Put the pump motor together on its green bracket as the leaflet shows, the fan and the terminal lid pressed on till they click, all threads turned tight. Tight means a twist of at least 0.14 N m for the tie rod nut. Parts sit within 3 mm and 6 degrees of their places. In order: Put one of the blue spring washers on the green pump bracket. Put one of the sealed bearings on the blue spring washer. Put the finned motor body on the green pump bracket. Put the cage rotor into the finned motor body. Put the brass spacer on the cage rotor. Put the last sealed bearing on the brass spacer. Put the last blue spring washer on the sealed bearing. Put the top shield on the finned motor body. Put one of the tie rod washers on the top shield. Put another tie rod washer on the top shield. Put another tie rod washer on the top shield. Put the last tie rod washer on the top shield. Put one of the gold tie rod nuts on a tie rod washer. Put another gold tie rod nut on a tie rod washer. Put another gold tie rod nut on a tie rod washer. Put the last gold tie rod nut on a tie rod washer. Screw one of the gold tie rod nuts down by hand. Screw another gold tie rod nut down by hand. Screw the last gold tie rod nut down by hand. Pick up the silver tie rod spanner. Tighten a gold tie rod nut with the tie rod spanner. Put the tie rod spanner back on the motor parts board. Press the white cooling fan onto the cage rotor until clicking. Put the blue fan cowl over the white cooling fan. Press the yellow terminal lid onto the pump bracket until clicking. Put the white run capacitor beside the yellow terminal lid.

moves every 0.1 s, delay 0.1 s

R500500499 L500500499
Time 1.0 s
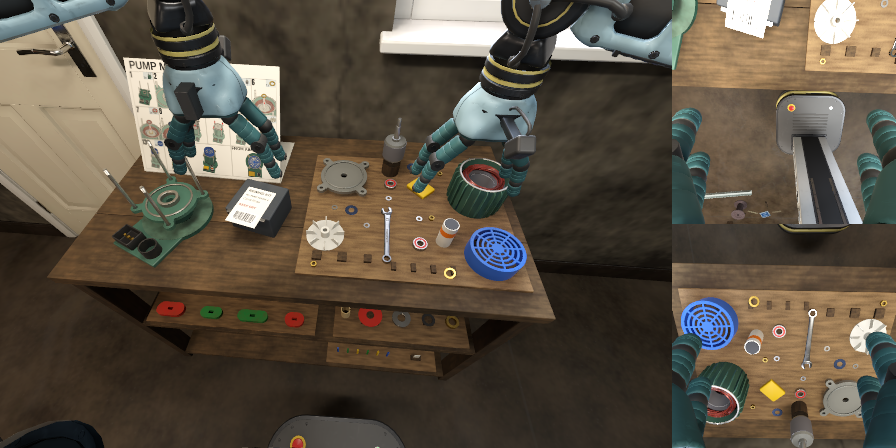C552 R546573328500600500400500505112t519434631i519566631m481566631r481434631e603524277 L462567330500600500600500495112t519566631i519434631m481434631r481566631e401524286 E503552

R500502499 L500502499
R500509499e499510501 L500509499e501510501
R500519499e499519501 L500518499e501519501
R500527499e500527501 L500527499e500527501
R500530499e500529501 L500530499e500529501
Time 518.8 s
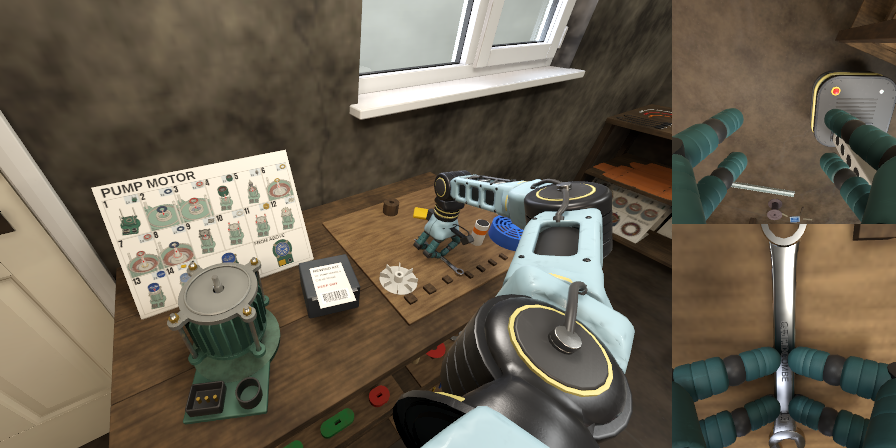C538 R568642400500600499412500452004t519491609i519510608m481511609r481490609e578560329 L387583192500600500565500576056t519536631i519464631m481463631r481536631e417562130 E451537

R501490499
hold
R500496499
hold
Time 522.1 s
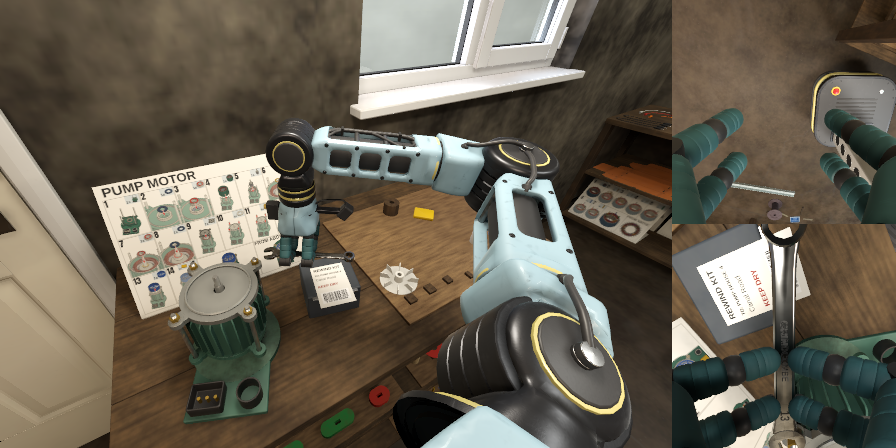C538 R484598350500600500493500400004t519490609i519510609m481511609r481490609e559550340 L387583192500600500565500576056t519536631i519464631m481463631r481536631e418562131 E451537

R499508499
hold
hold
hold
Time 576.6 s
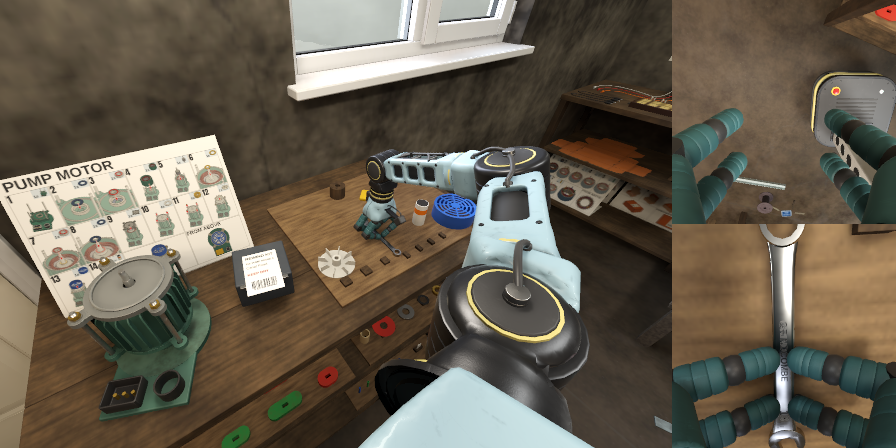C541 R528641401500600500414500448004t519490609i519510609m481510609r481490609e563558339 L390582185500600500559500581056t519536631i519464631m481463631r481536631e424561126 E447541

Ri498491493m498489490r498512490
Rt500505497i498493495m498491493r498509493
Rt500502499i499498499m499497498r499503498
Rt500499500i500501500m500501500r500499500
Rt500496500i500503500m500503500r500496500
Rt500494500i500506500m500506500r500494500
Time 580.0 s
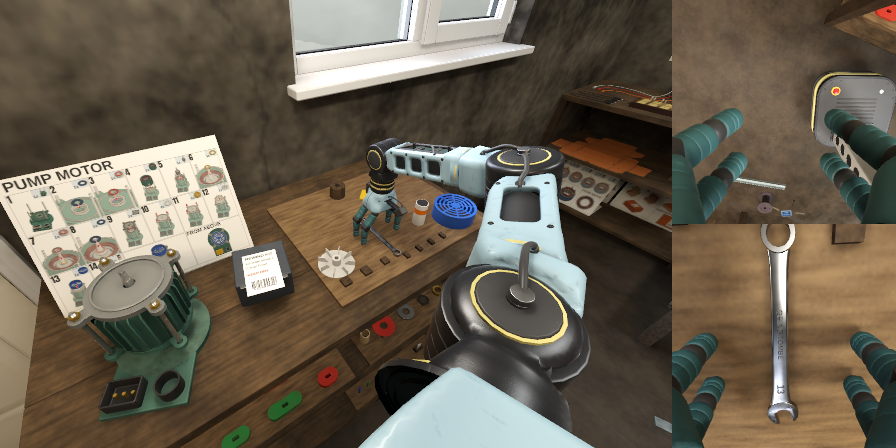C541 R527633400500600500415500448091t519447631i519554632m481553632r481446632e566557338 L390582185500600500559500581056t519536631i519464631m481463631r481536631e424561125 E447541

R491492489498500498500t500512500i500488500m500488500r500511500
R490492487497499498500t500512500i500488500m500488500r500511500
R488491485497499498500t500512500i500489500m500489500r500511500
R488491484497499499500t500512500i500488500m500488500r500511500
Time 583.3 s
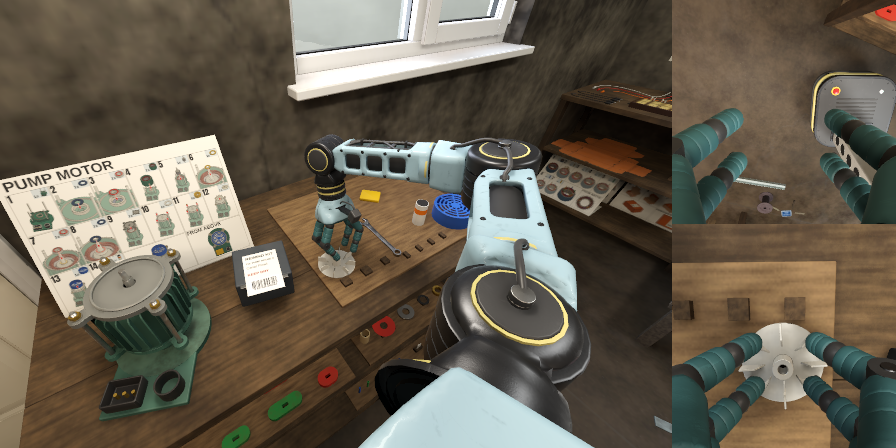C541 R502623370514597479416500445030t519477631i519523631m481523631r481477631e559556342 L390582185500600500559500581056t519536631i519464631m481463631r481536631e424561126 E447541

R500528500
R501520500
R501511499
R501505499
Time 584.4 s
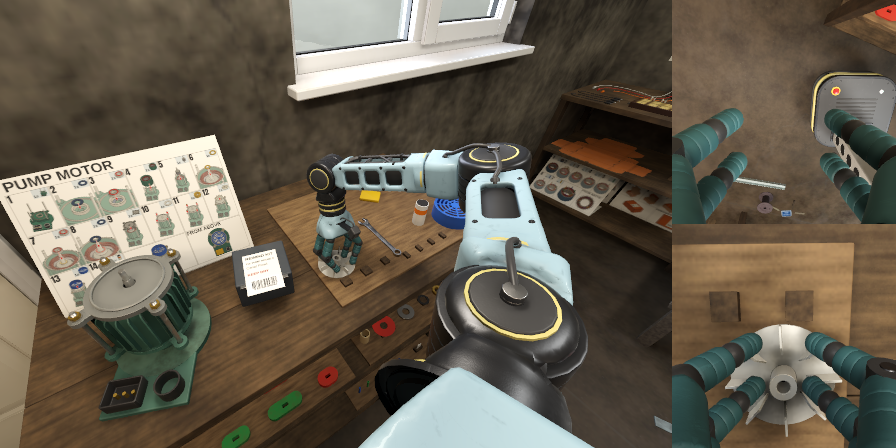C541 R502632371513597480417500445028t519478631i519522631m481521631r481478631e557558342 L390582185500600500559500581056t519536631i519464631m481463631r481536631e424561126 E447541

Rt500505500i500494500m500496500r500505500
Rt500505500i500494500m500496500r500505500
Rt500505500i500494500m500501500r500500499
Rt500505500i500494500m500501500
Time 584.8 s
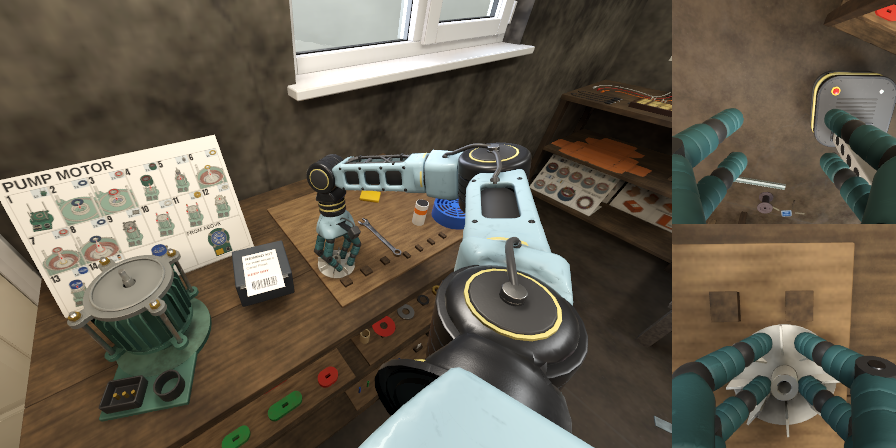C541 R502632371513597480417500445013t519485631i519514631m481518631r481483632e557558342 L390582185500600500559500581056t519536631i519464631m481463631r481536631e424561126 E447541

Rt500505500i500494500
Rt500505500i500494500
Rt500505500i500495500r500499501
Rt500502499i500497499m500496499r500502500
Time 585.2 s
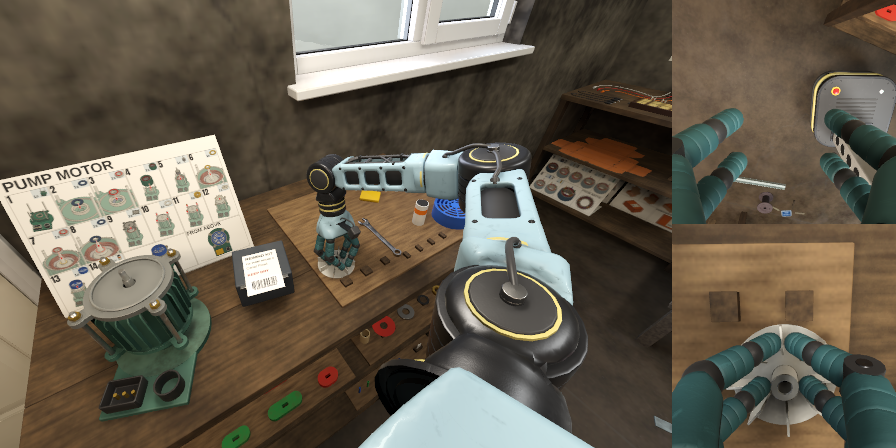C541 R502632370513597480417500445000t519491631i519507631m481519631r481482631e557558342 L390582185500600500559500581056t519536631i519464631m481463631r481536631e424561126 E447541

Rt500509496i500486493m500484495r500514496
Rt500504498i500494497m500492498r500507498
Rt500503499
hold
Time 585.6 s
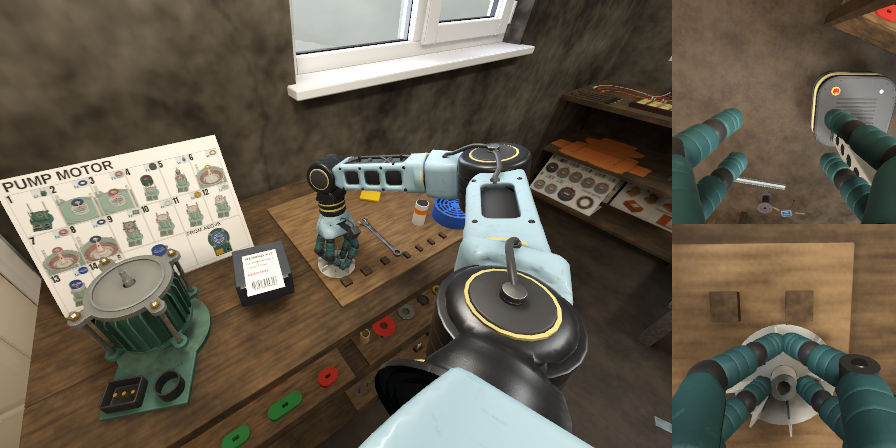C541 R502632370513597480417500445000t519493631i519505631m481516631r481483631e557558342 L390582185500600500559500581056t519536631i519464631m481463631r481536631e425561126 E447541

hold
hold
Rt500502499i500495498
hold
hold
Ri500496498
hold
hold
hold
hold
hold
hold
hold
hold
hold
Rt500502499
hold
hold
hold
hold
hold
hold
hold
Ri500497498
hold
hold
Rt500501499
hold
hold
Rt500502499
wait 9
E504499
E523497
E554494
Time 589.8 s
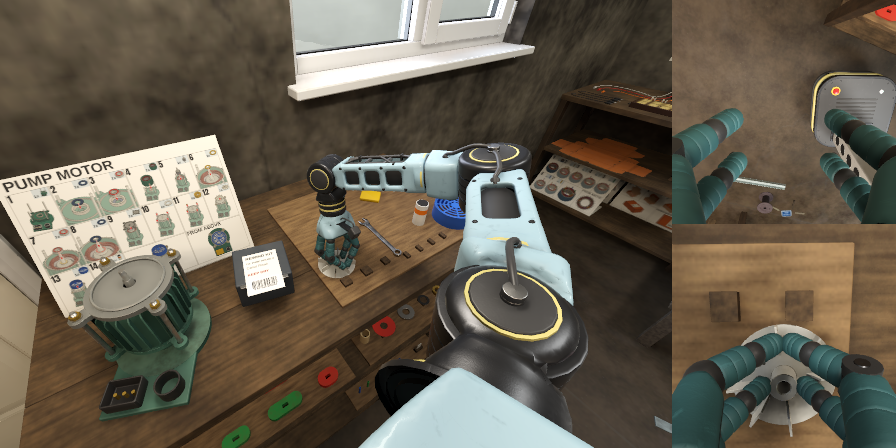C541 R502632370513597480416500445000t519493630i519506630m481517631r481483631e558558342 L390582185500600500559500581056t519536631i519464631m481463631r481536631e424561126 E447540

E589490
E614487
E623486
E613487
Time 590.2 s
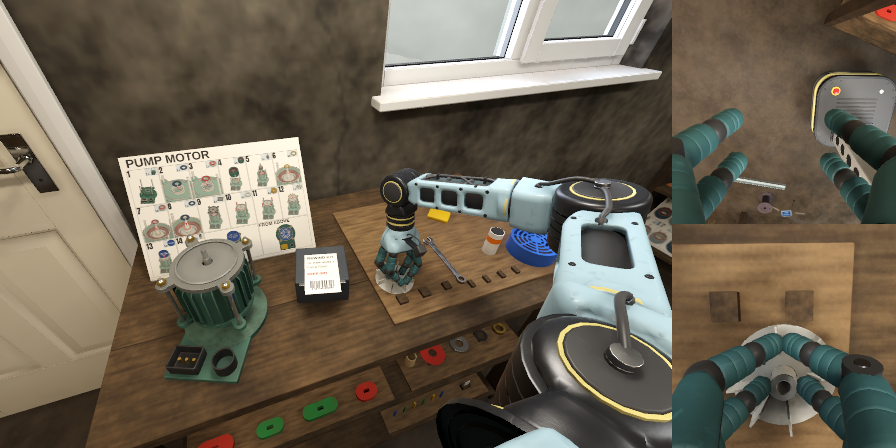C539 R546633363506597477404500473000t519493630i519506630m481517631r481483631e590559318 L382583221500600500581500558056t519536631i519464631m481463631r481536631e396562154 E465538

E586490
E551494
hold
hold
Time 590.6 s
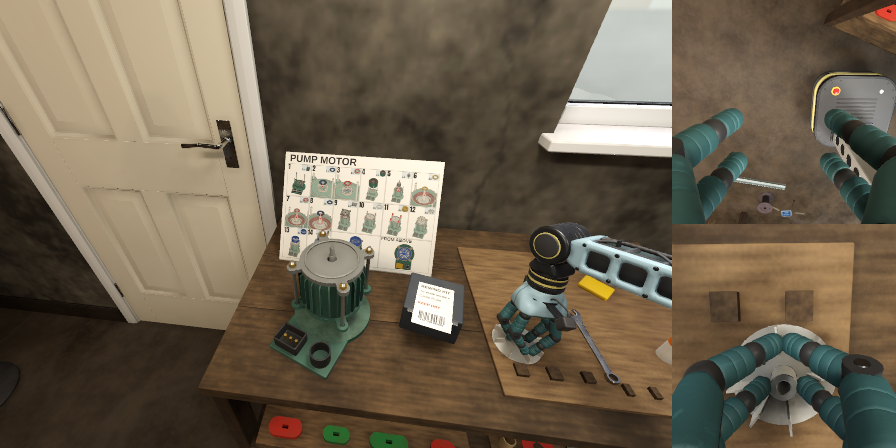C536 R596634332496597477401500514000t519493630i519506630m481517631r481483631e618560274 L389584268500600500598500521056t519536631i519464631m481463631r481536631e375563201 E488536

hold
hold
hold
Ri500496498
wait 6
R500495499
R500489499
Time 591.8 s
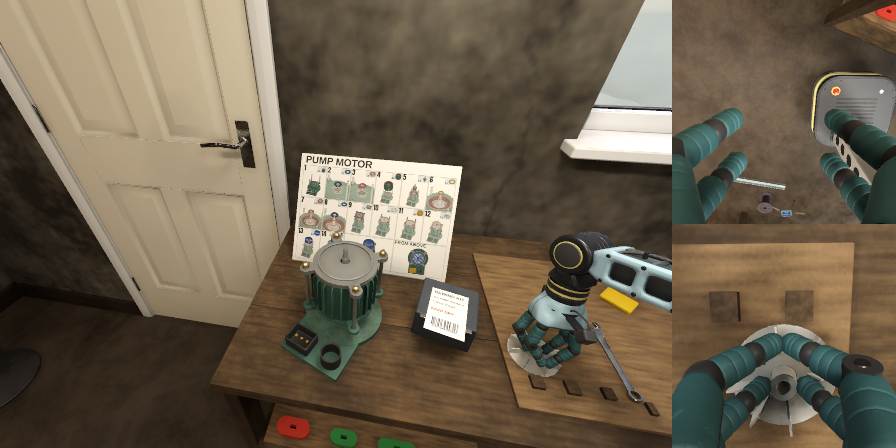C536 R599634329496597477402500517000t519493630i519506630m481517631r481483631e620560271 L390584271500600500598500518056t519536631i519464631m481463631r481536631e374563205 E490535

R497479500
R492470502i500497499
R481462504e498491506 Le499500500
R470457507
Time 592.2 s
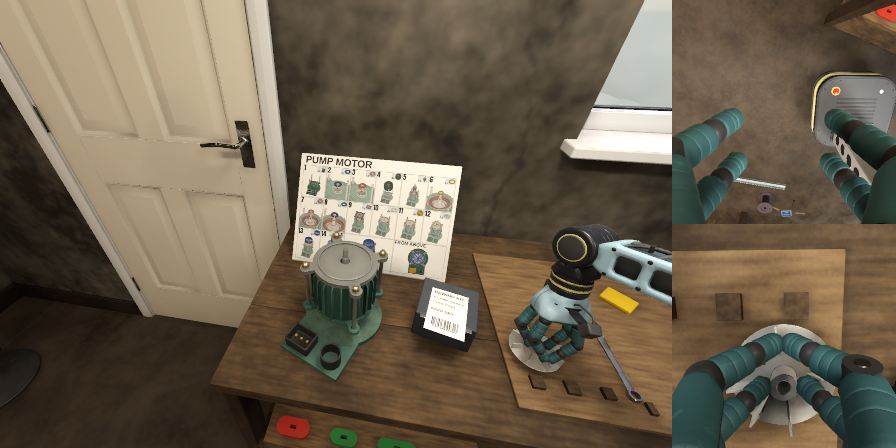C536 R598629330496597477402500517000t519493630i519506630m481517631r481483631e620559270 L390584271500600500598500518056t519536631i519464631m481463631r481536631e374563205 E490535

R459455511
R451456513
R445459514499500500500
R441463515
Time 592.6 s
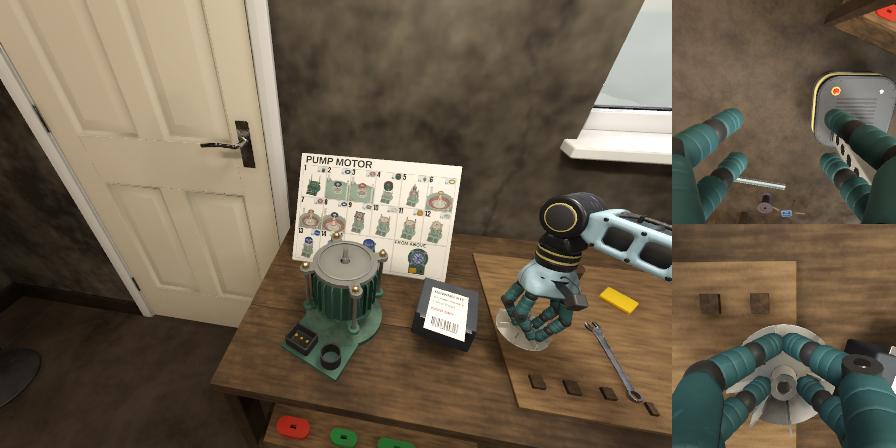C536 R587615333496597477402500517000t519493630i519506630m481517631r481483631e618556275 L390584272500600500598500518056t519536631i519464631m481463631r481536631e374563205 E490535

R439466516
R437468516
R437469516e467485536
R437469516
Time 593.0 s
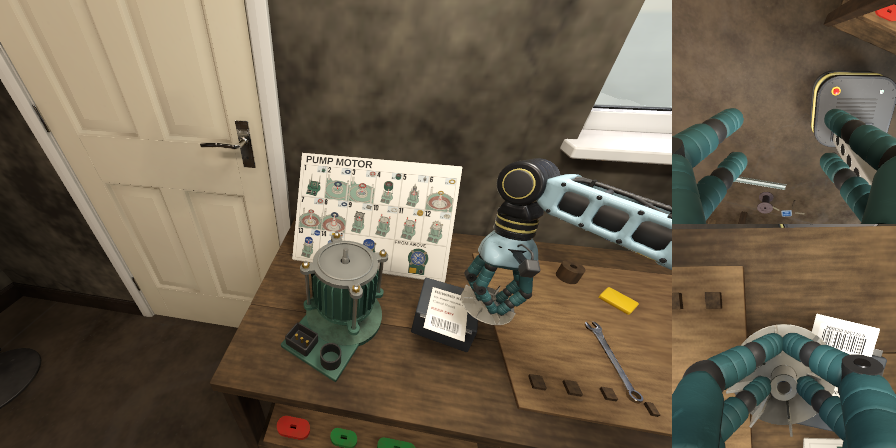C536 R568604338496597476402500517000t519493630i519506630m481517631r481483631e610553286 L390584271500600500598500518056t519536631i519464631m481463631r481536631e375563205 E490535

R437469516
R437470516
R437470516
R436471516
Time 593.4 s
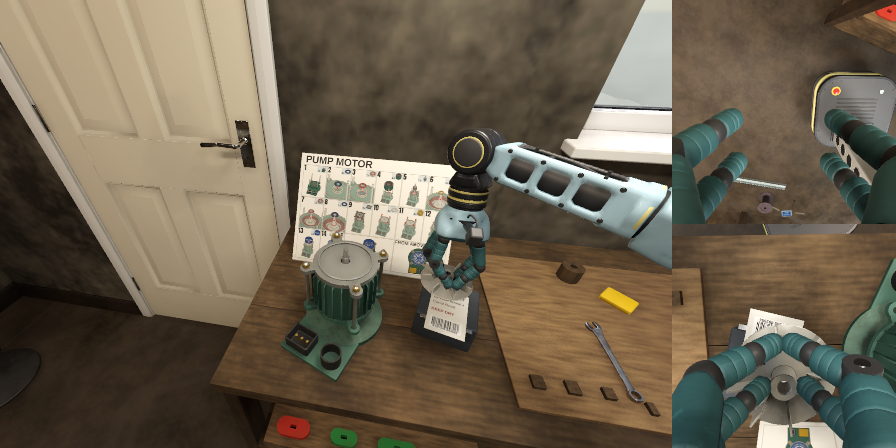C536 R548594344496597476402501517000t519493630i519506630m481517631r481483631e598548297 L390584271500600500598500518056t519536631i519464631m481463631r481536631e375563204 E490535

R436472516i500496498e443484525
R435474516
R436478517501501500500
R437483516
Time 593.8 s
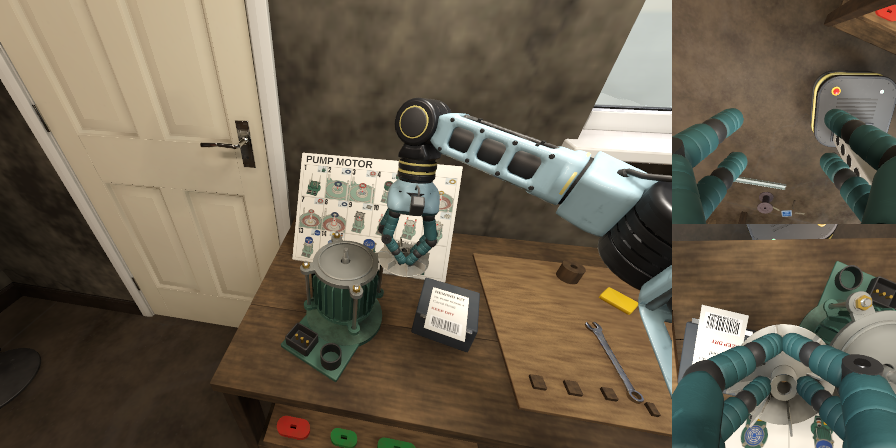C536 R527586349496597475402500517000t519493630i519506630m481517631r481483631e580544306 L390584271500600500598500518056t519536631i519464631m481463631r481536631e375563204 E490535

R444489514
R453496511
R467503508
R480509505
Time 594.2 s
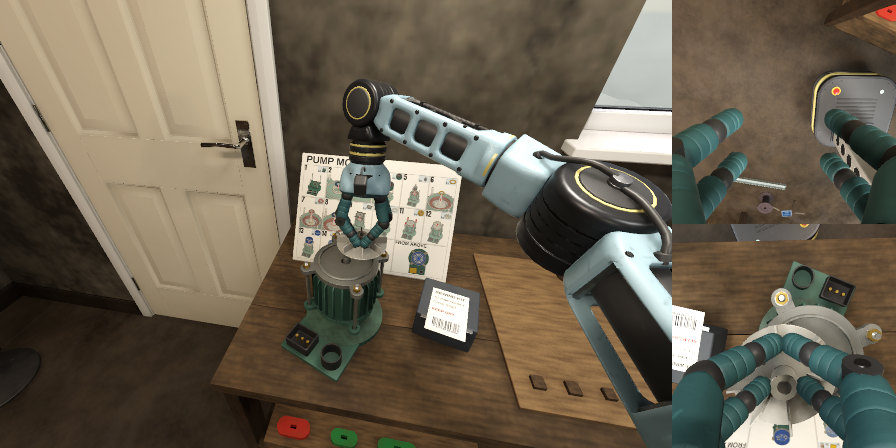C536 R509581354496597475402501518000t519493630i519506630m481517631r481483631e559542309 L391584271500600500598500518056t519536631i519464631m481463631r481536631e375563204 E490535

R490509503501500501500
hold
hold
hold
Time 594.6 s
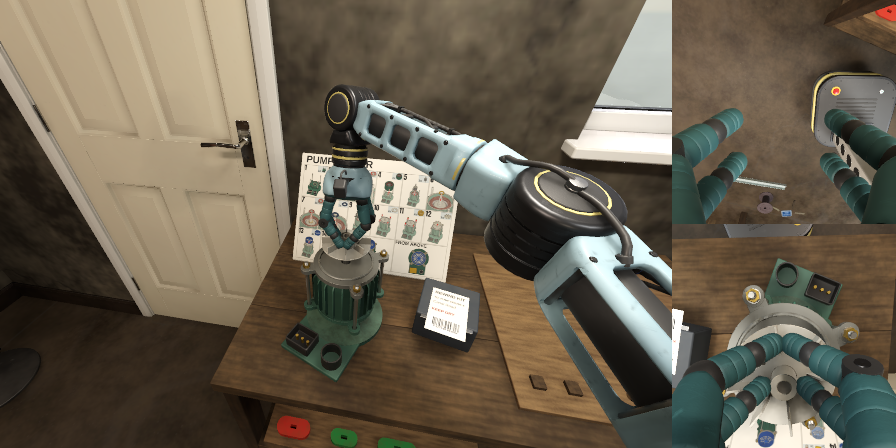C536 R503584355496597476402500518000t519493630i519506630m481517631r481483631e553543309 L391584271500600500598500518056t519536631i519464631m481463631r481536631e375563204 E490535

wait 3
Ri500497499
R503500499
hold
hold
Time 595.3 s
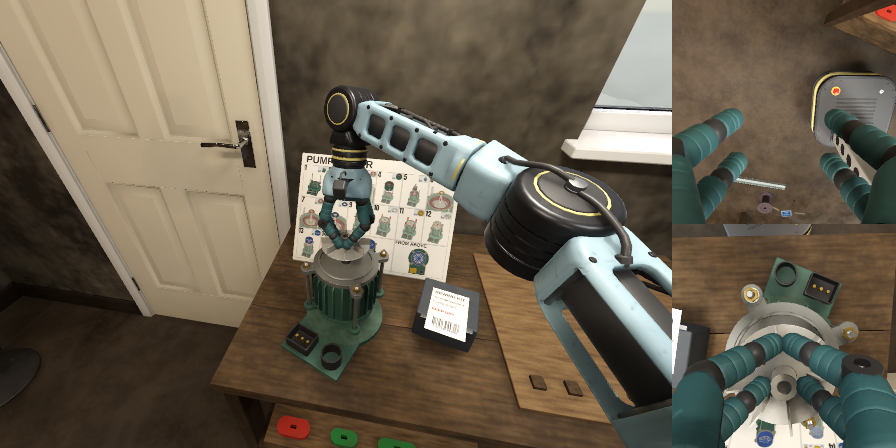C536 R503584356496597476402500518000t519493630i519506630m481517631r481483631e553543309 L391584271500600500598500518056t519536631i519464631m481463631r481536631e375563204 E490535

R503499498
R502499498
hold
hold
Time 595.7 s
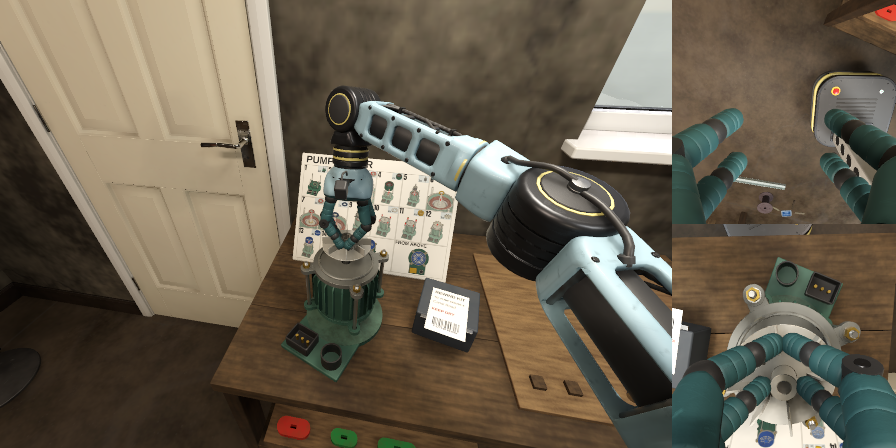C536 R504584355496597476402500518000t519493630i519506630m481517631r481483631e554543309 L391584271500600500598500518056t519536631i519464631m481463631r481536631e375563204 E490535

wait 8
R502503499i500496498
R502505499
R502505499
hold
hold
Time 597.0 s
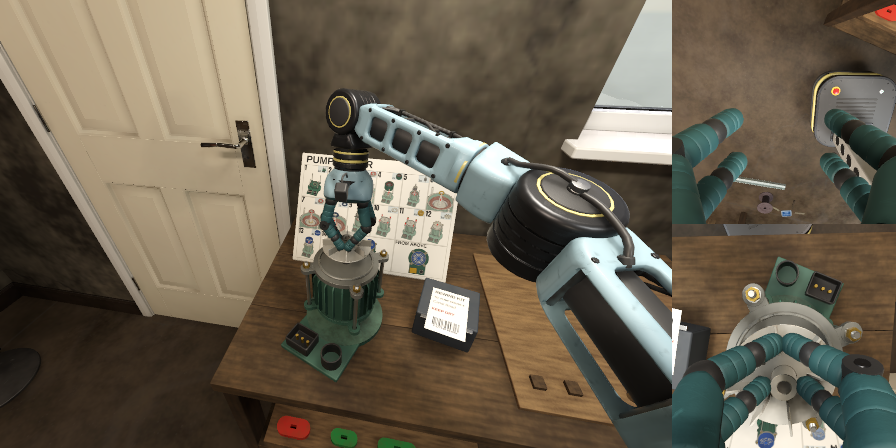C536 R504585355496597476402500518000t519493630i519506630m481517631r481483631e554544310 L391584271500600500598500518056t519536631i519464631m481463631r481536631e375563204 E490535

hold
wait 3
R501504498
R501508498
R501511498
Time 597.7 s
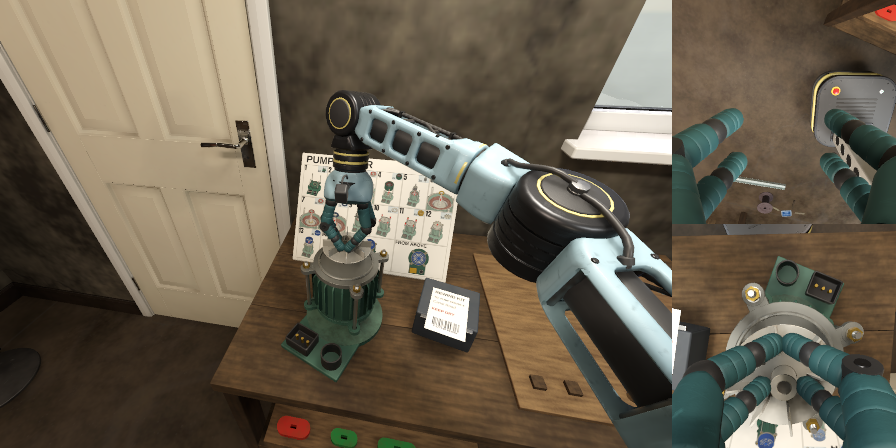C536 R504586355496597476402500518000t519493630i519506630m481517631r481483631e554544310 L391584271500600500598500518056t519536631i519464631m481463631r481536631e375563204 E490535

R502512499e501502501
R502511499
R502509499i500497499
hold
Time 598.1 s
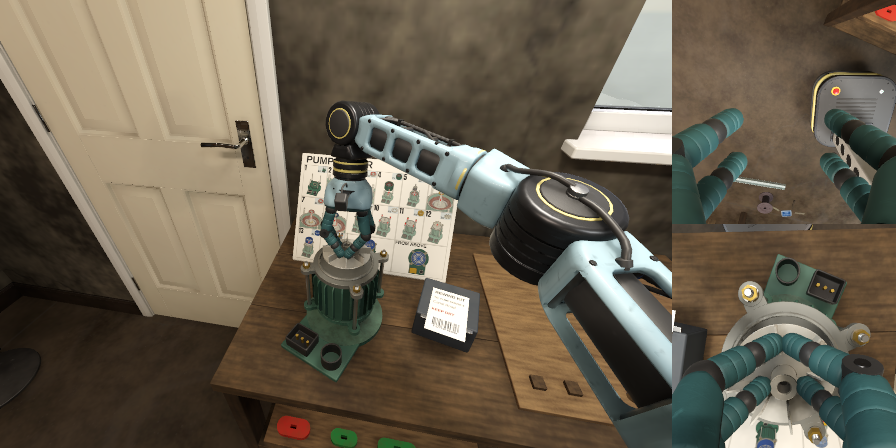C536 R504590355496597476402500518000t519493630i519506630m481517631r481483631e555545310 L391584271500600500598500518056t519536631i519464631m481463631r481536631e375563204 E490535

hold
hold
R501500499
hold
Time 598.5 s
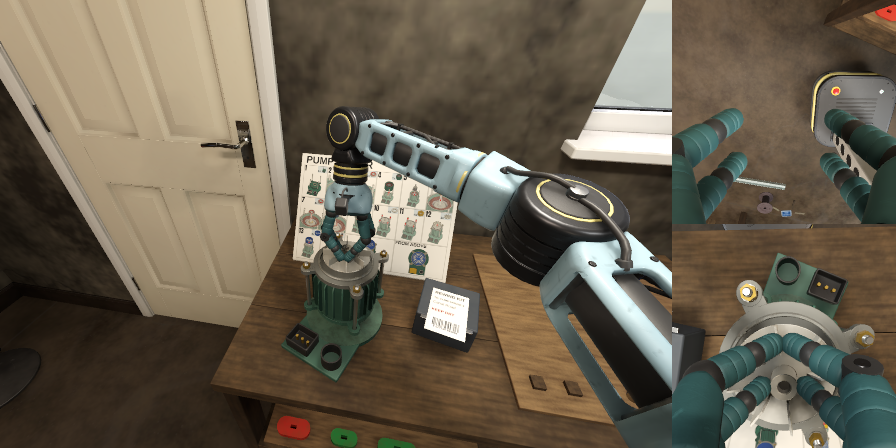C536 R504591355496597476402500518000t519493630i519506630m481517631r481483631e556546310 L391584271500600500598500518056t519536631i519464631m481463631r481536631e375563204 E490535

hold
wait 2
R501501499
R501503499
R501504499
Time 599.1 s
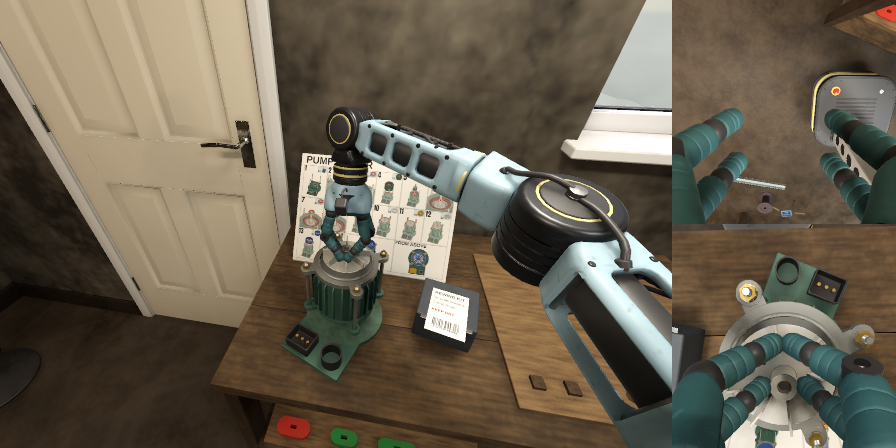C536 R504591355496597476402500518000t519493630i519506630m481517631r481483631e556546310 L391584271500600500598500518056t519536631i519464631m481463631r481536631e375563204 E490535

R502506499
R502507499
R502508499r500505499
R501508499
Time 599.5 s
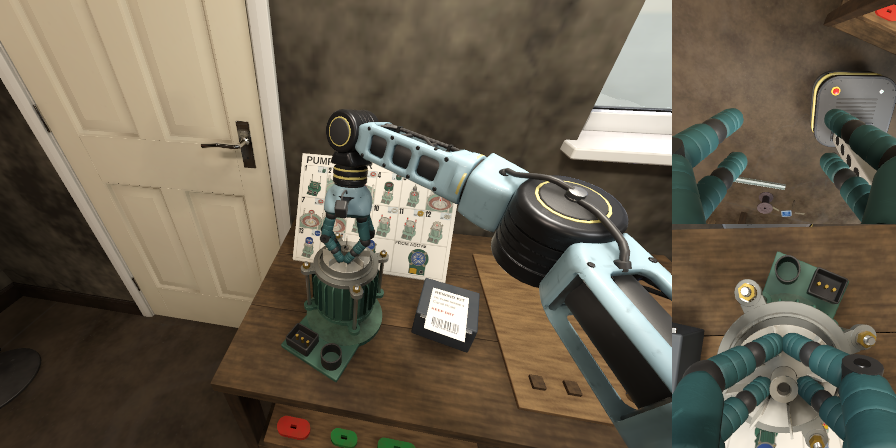C536 R504592356496597477402500518000t519493630i519506630m481516631r481483631e556546310 L391584271500600500598500518056t519536631i519464631m481463631r481536631e375563205 E490535

R501509499t500509496i500485493m500484494r500516494
R501510500t500516492i500475485m500473487r500527487
R501511500t500519489i500471480m500469483r500531483
R501512500t500519490i500472481r500530484
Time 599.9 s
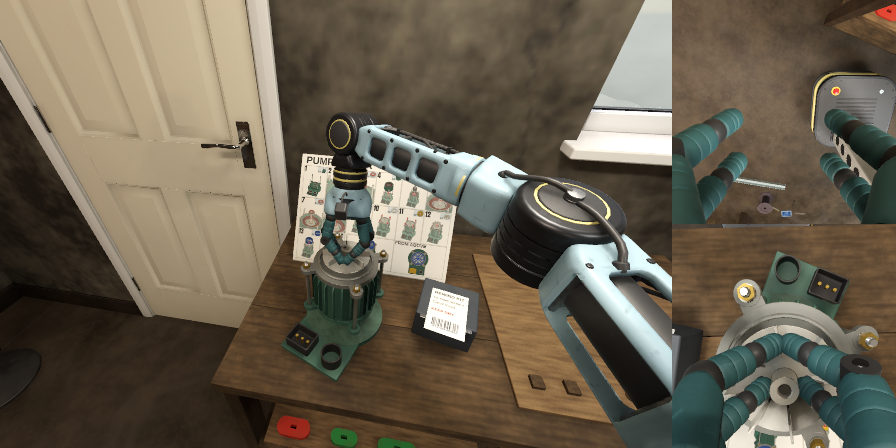C535 R504593356495597477402500518000t519494629i519504630m481516631r481484630e556547311 L390584272500600500598500518056t519536631i519464631m481463631r481536631e375563205 E490535

R502512500
R502512500i500472481
hold
hold
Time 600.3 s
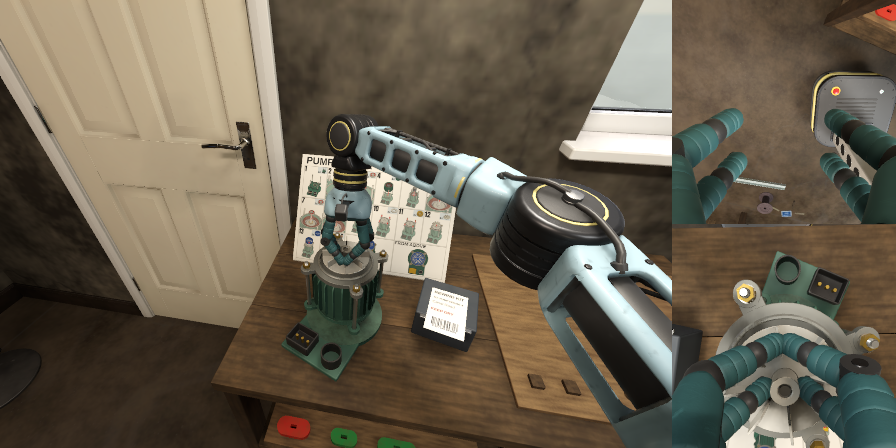C535 R504594356495597477402500518000t519494629i519504630m481516630r481485630e556547312 L390584272500600500598500518056t519536631i519464631m481463631r481536631e375563206 E490535

R501509501
R501506501
R501503501
R501500501
R501498500
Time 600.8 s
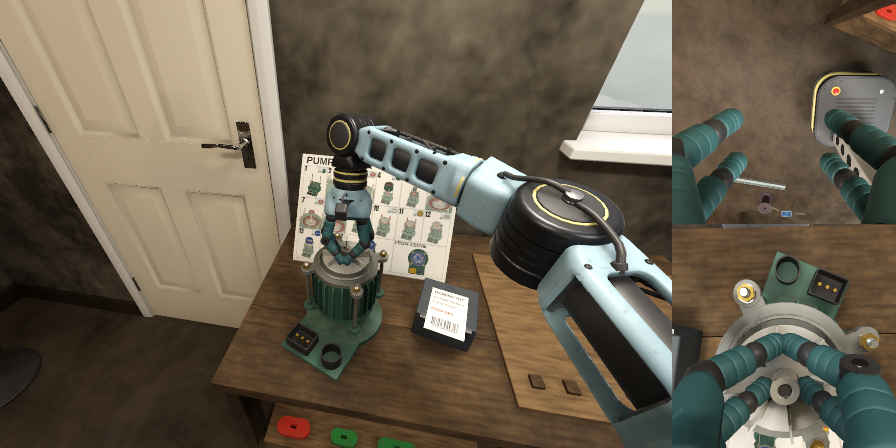C535 R504593356495597476402500518000t519494629i519504630m481516630r481485630e556547311 L391584272500600500598500518056t519536631i519464631m481463631r481536631e375563205 E490535

R501497499
R501497499
hold
hold
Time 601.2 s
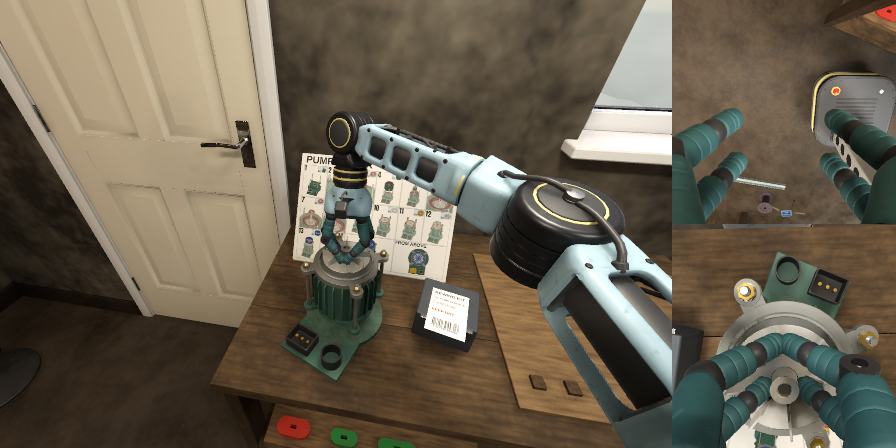C536 R504593355496597476402500518000t519494629i519504630m481516630r481484630e556547310 L390584271500600500598500518056t519536631i519464631m481463631r481536631e375563204 E490535

hold
Rt500510496i500485492m500484494r500516494
Rt501500500i500501500m500501500r500500499
Rt500498500i500502500m500502500r500498500
Rt500496500i500504500m500504500r500496500
Rt499488500i500514500m500510500r500490500
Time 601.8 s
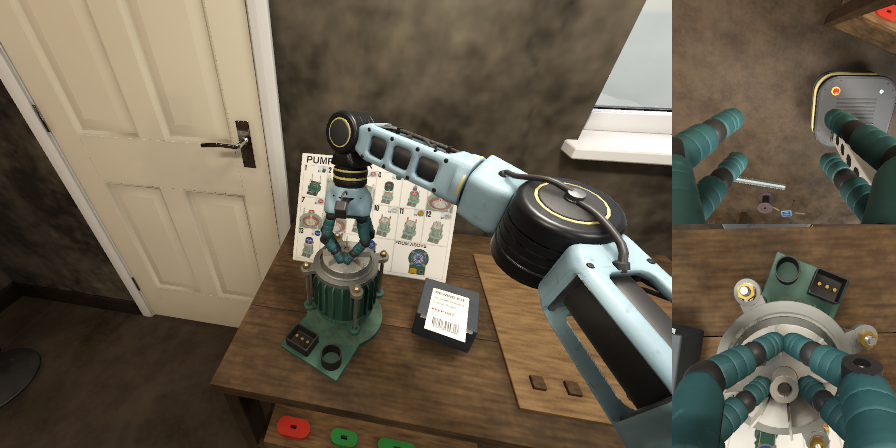C536 R504593355496597476402500518000t519493630i519506631m481517631r481483631e556546310 L390584271500600500598500518056t519536631i519464631m481463631r481536631e375563204 E490535

Rt499487501i500515500m500510500r500490500
Rt500489501m500506500
Rm500507501r500490501
Ri500503500r500489501
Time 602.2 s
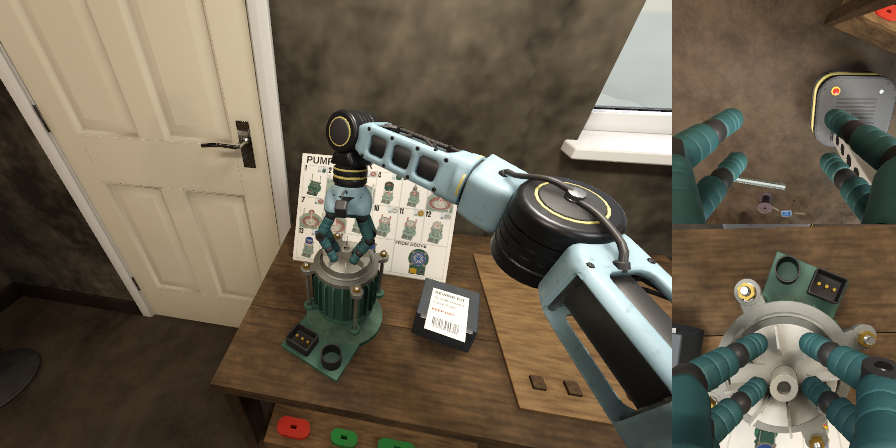C536 R504592355496597476402500518024t519480631i519520631m481521630r481479630e556546310 L391584271500600500598500518056t519536631i519464631m481463631r481536631e375563204 E490535

Rt500499500m500509501r500488501
Ri500502501m500510502r500487502
Ri500503501m500511502r500486502
Rm500512502r500485502
Rm500513502r500483503
Ri500504501r500482503
Rm500514502r500481503
Rm500515502r500480502
R503495498i500504501m500516502r500479502
R505487497i500505501m500517502r500477502
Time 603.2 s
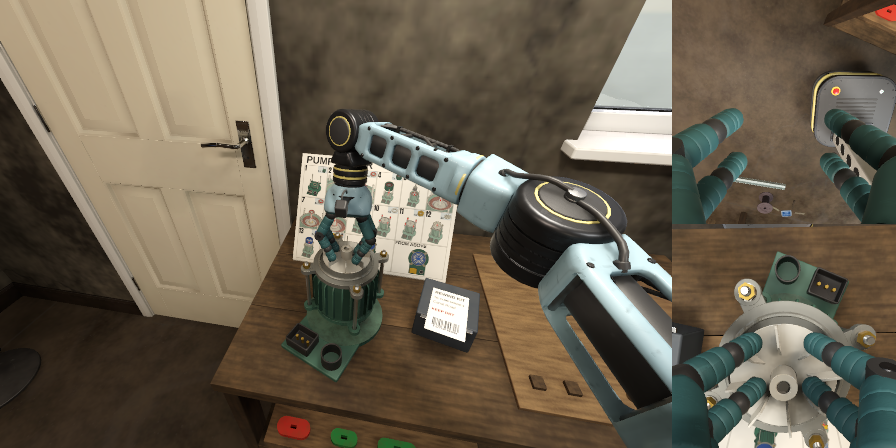C536 R504592356496597476402500518028t519477631i519522631m481522630r481478630e556546310 L391584271500600500598500518056t519536631i519464631m481463631r481536631e375563204 E490535

R513481493m500518502r500477502
R527482486i500500499m500515501r500479501
R541487480i500498499m500499500r500495500e550494494
R551495475m500488499r500514499e560497490
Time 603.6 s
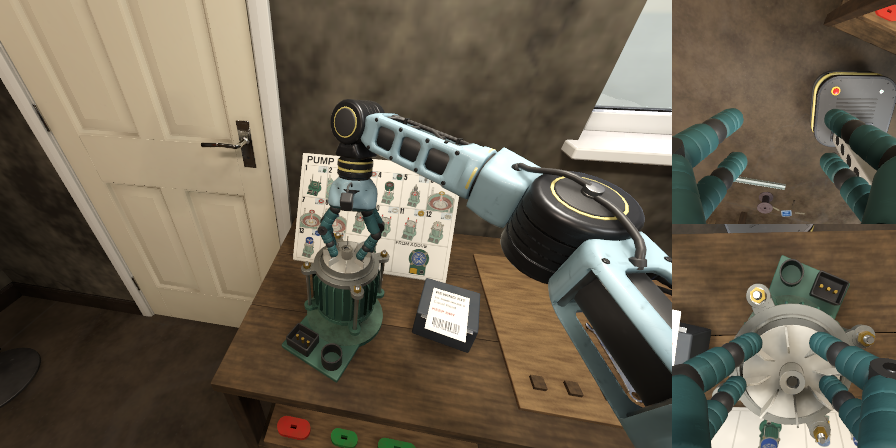C536 R507588354496597477402500518032t519477631i519526632m481537632r481459632e560544310 L391584271500600500598500518056t519536631i519464631m481463631r481536631e375563204 E490535

R557502472m500486499r500518499e564499485
R560507470i500499500m500490499r500515499
R561510469
R561511469
